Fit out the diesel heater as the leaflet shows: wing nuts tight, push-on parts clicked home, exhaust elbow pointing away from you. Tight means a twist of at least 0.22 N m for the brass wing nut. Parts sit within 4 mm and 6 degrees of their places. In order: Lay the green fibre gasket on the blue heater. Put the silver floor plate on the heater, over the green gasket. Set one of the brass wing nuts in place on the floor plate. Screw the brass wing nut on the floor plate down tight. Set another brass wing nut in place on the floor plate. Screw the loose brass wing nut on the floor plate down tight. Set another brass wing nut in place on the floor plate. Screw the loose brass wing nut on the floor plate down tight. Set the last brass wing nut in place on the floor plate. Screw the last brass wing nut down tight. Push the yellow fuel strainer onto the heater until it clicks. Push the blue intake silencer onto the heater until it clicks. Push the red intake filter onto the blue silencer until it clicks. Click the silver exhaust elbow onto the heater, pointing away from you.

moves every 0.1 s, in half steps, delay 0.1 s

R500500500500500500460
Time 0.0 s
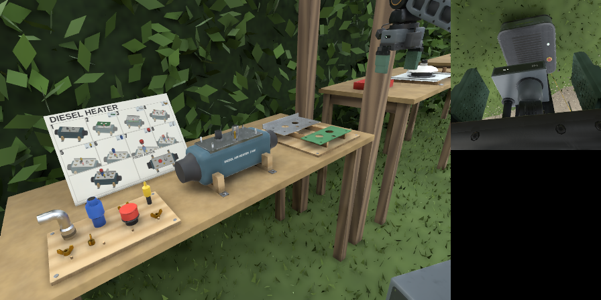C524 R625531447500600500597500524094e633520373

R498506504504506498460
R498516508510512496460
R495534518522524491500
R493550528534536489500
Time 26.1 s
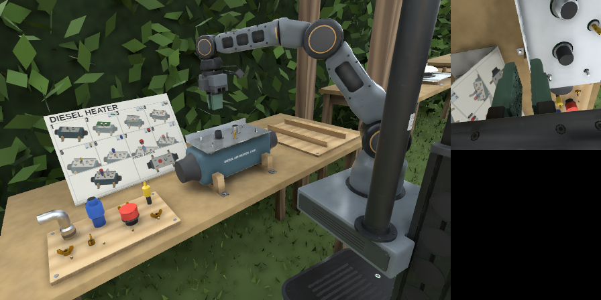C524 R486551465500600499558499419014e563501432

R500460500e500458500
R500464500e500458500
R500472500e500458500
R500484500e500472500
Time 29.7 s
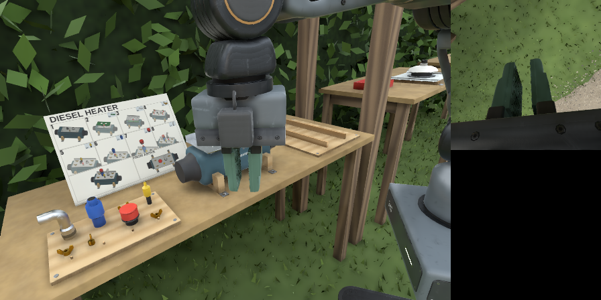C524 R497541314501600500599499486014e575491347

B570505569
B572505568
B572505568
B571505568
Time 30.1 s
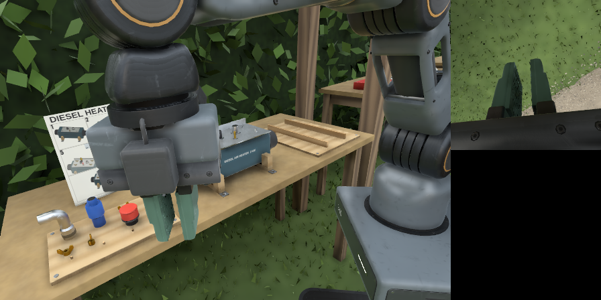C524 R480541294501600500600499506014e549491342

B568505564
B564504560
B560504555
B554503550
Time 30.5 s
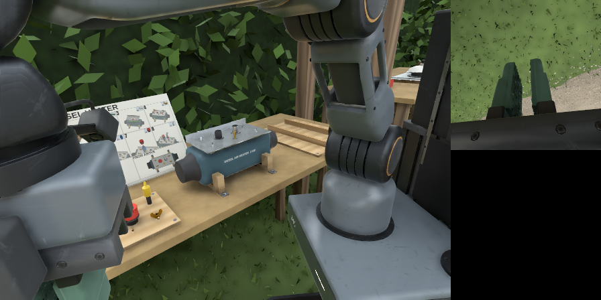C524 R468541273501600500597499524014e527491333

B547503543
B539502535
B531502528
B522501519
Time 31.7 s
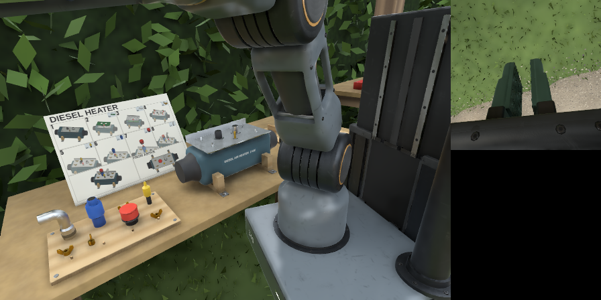C524 R461541257501600500593499537014e511491324

hold
hold
R496502508 B500500500
R493506518
R483514537500498500500
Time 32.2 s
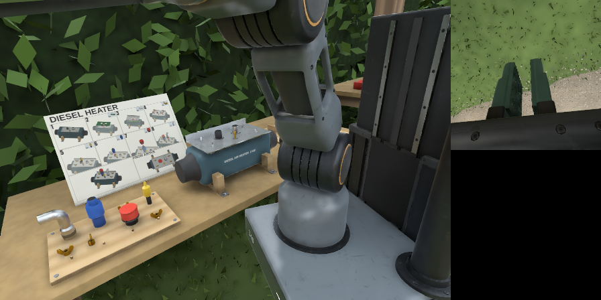C524 R460542258501600500593499537014e511490325

R476522553
R464532573500498500500
R457536587500496500500
R453540599500496500500
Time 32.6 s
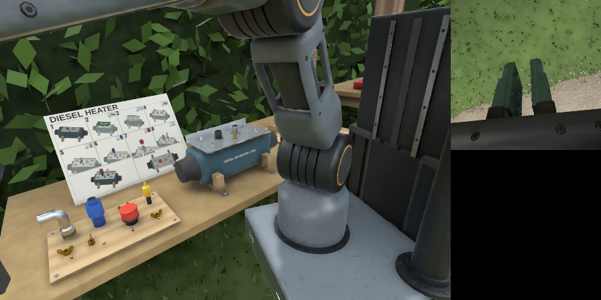C524 R454547270501600500592499539014e511487333

R451542604500496500503
R451542604500496500500
R451544604500496502500
R451544604502496502500
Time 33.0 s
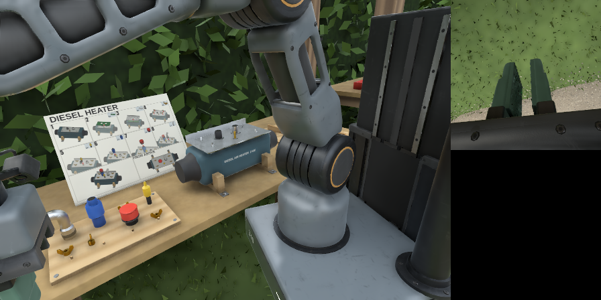C524 R444556292501600499591499542014e510485341

R449544606502496500500
R449544604500496500500
R449544604500496500500
R451542604
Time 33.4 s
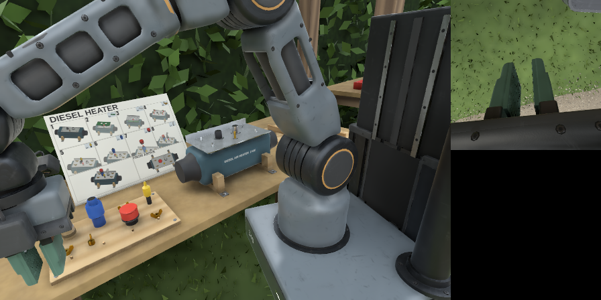C524 R434566314501600499590500544017e505486346

R449544604502496502500
R449544604500496502500
R449542604500496500500
R451544604502496500500
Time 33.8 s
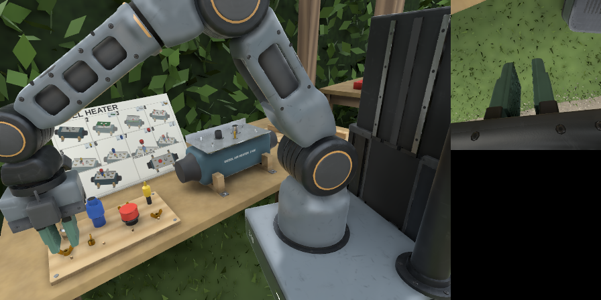C524 R423575336500600499588500547017e496489352

R451544604502496502500
R453544597500496502500
R455544589
R462546571500498500500
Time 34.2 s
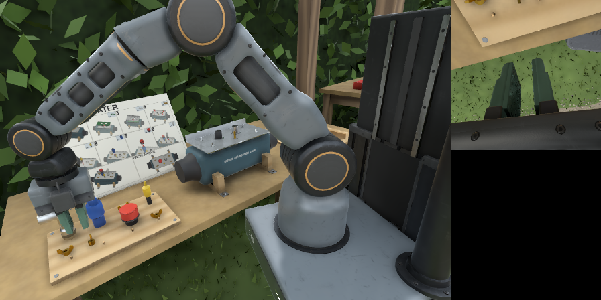C524 R413584358500600499587500549017e487496360

R474544553502498500500
R485534530502498502500
R492522514
R496510504
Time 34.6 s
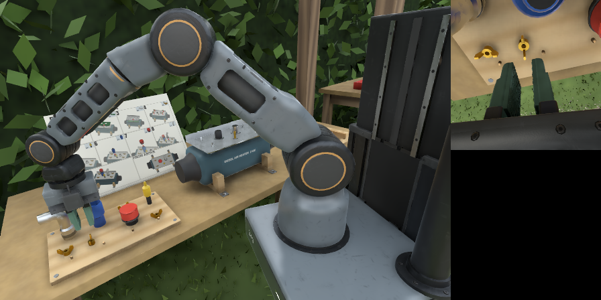C524 R408592368500600500586500550017e481501363

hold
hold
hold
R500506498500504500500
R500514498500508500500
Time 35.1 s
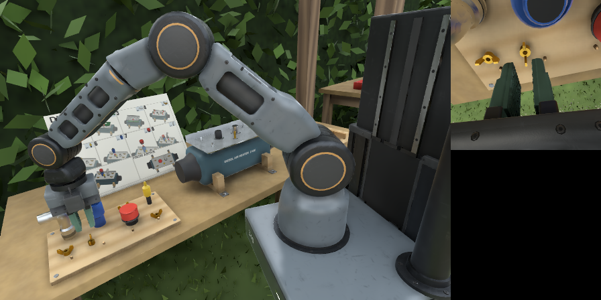C524 R408594368500600500587500550017e481501363

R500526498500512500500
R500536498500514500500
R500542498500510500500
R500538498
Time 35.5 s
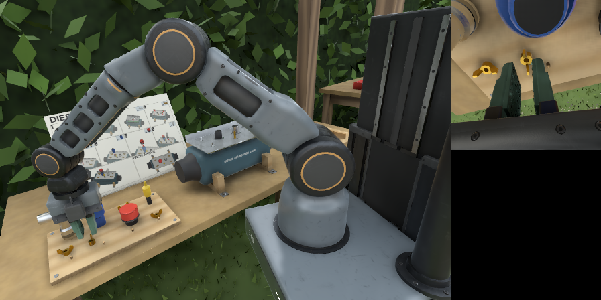C524 R408601367500600500591500542017e478504363

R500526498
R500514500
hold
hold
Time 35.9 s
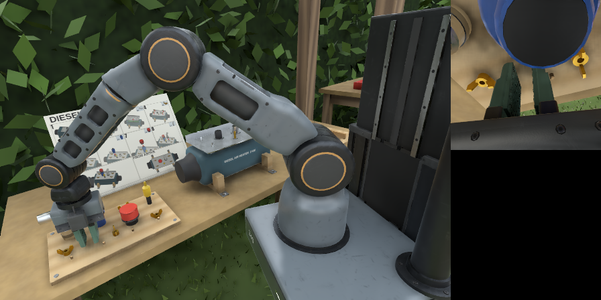C524 R408604367500600500591500542017e477506363

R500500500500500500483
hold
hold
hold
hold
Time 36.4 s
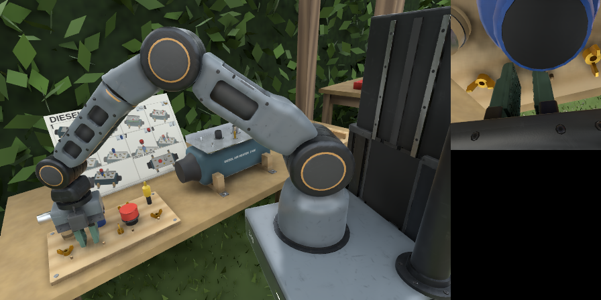C524 R408604367500600500591500542011e477506363

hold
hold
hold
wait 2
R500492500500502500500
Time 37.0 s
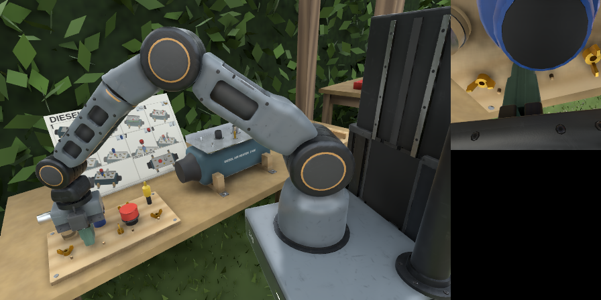C524 R408604367500600500591500542000e477506363

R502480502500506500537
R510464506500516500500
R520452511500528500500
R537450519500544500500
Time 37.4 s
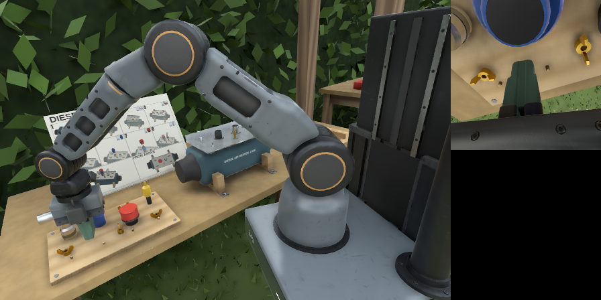C524 R410598368500600500595500531002e481502363

R551456526500554500500
R553474528500554498500
R547492525500548498500
R531506517500534500500
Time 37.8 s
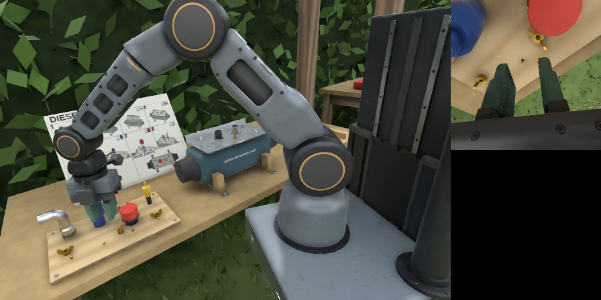C524 R420592374500600500600500494037e489494365

R516508510500520500500
hold
R500504500
hold
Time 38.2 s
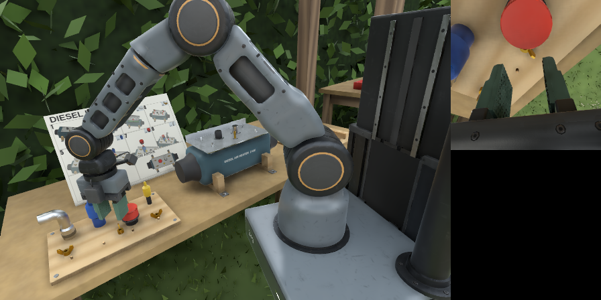C524 R422593375500600500599500485037e490494366

hold
R500506500
R500514500
R500530500
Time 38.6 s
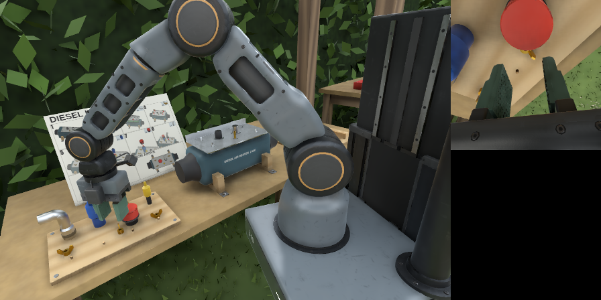C524 R422594375500600500599500486037e490494366

R500540500
R500542500
R500534500
R500524500
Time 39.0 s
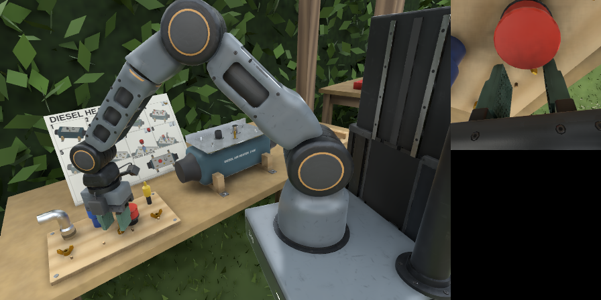C524 R422603375500600500599500486037e486497366

R500514500
hold
hold
R500498500500500500463
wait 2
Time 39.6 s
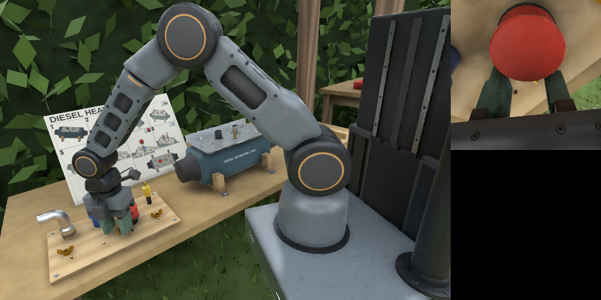C524 R422604375500600500599500486037e485498367

hold
hold
hold
hold
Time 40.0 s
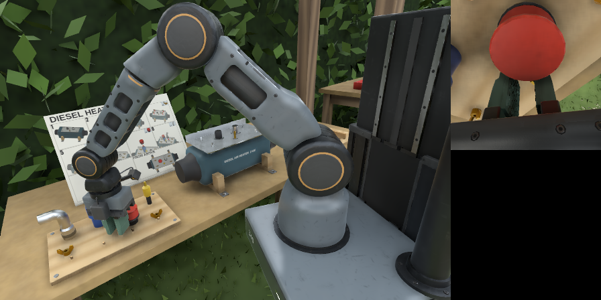C524 R422604375500600500599500486010e485498367

hold
hold
hold
R500492500500498500500
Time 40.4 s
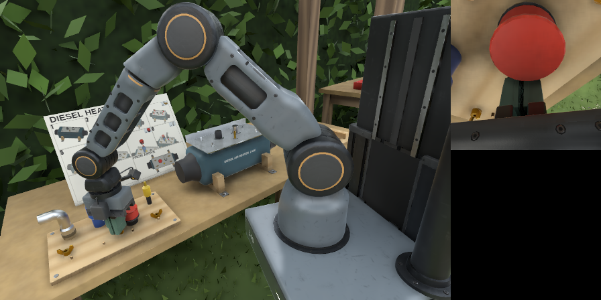C524 R422604375500600500599500486002e485498367

R500482500500492500500
R502460502500478500500
R504440504500462500500
R514418514500440500500
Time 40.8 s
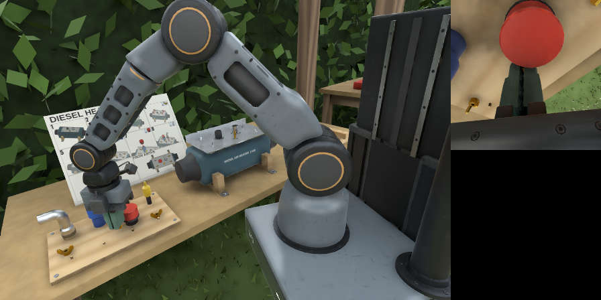C524 R423596375500600500600500501002e489495366

R527408525500422500500
R543410543500412500500
R558420554500406500500
R570436566500402498500
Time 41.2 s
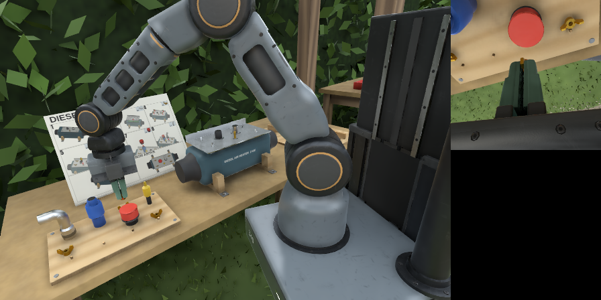C524 R431578383499600500581501559002e503486367

R576448574500402498500
R580460580500402498500
R585468581500402500500
R587474583500404500500
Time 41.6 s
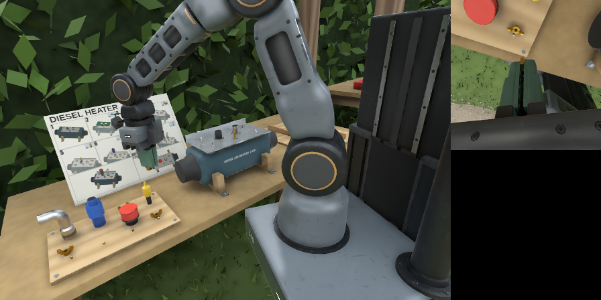C524 R448569399499600499522501597002e517481369

R587476583502404500500
R587476583502402498500
R587476581502402498500
R584478579500406500500
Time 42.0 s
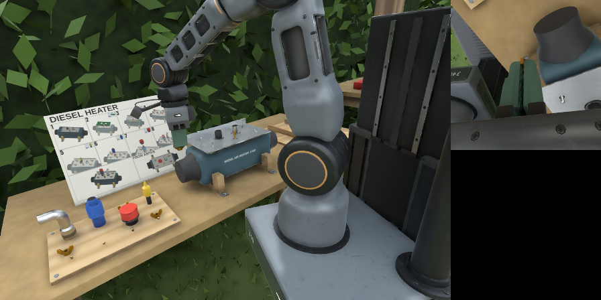C524 R466563416500600500454500589002e527479368

R580484576500412500500
R566496564502424498500
R550508551502438498500
R531514531502458500500
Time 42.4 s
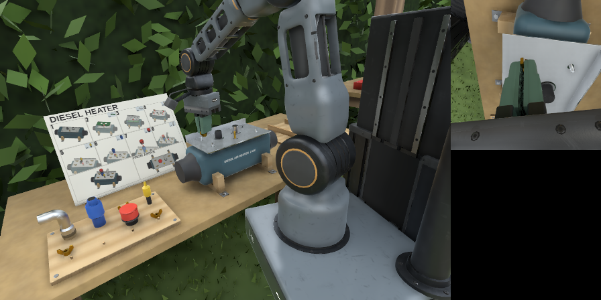C524 R480562429500600500414500551002e530478369

R516514516500476500500
R506508506
R502504502
hold
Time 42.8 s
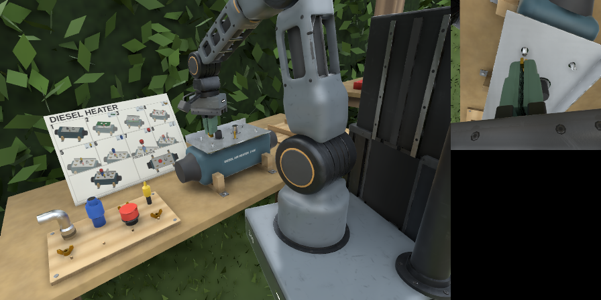C524 R483564432500600500409500541002e529479371

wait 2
R500504500
R500508500
R500512500
R500512500
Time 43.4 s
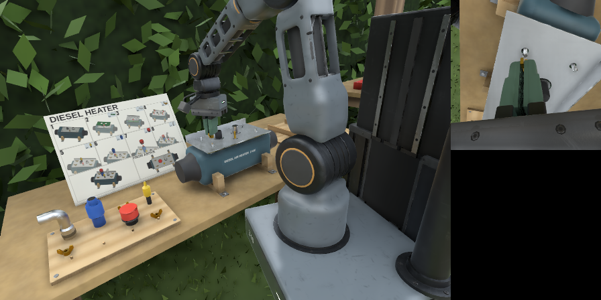C524 R483565432500600500409500541002e529479371

R500512500
R500512500
R502512498
R502512498
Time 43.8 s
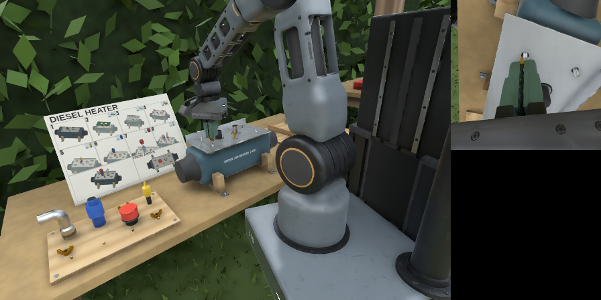C524 R483567432500600500409500541002e528479372

R500512500
R498512500
R500512500
R500508500
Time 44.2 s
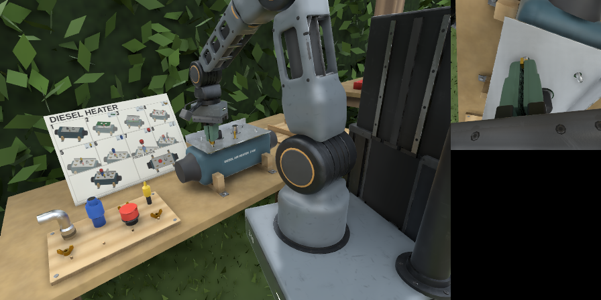C524 R483570431500600500409500541002e528479373

R500504500
R500502500
hold
hold
R502500498500546500500
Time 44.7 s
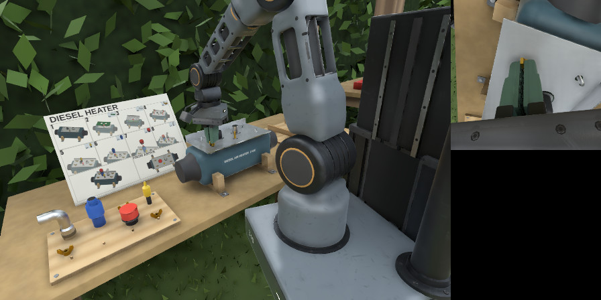C524 R483571432500600500409500541002e527479373

R502500498500592500500
R502502496500612500500
R502502496500614500500
R502502496500616500500
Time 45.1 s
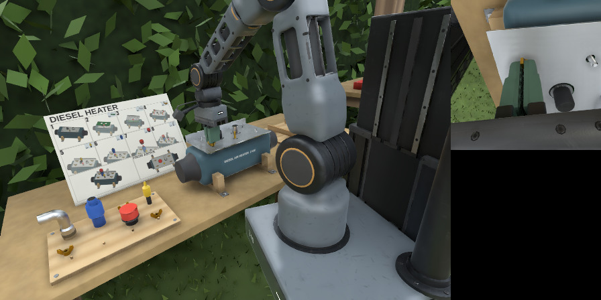C524 R483571431500600500451500587002e528479372

R500502496500616500500
R500502496500616500500
R500502496500616500510
R498502498498614500506
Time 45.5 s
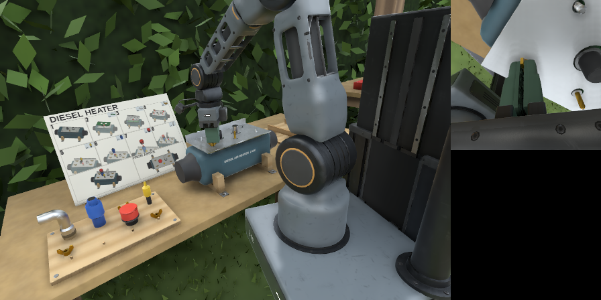C524 R483571430500600501532500595002e528479372

R498502498498606500508
R498502498500570500500
R500498498498528498500
R500490500486504488500
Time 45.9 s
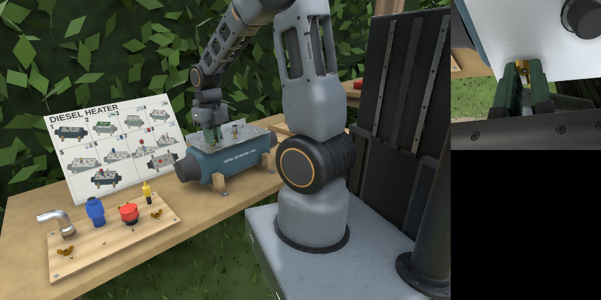C524 R483571430500600500581500558009e528479372

R498484502473500481500
R498482502465500475500
R502482502461500471490
R512486510459498471500
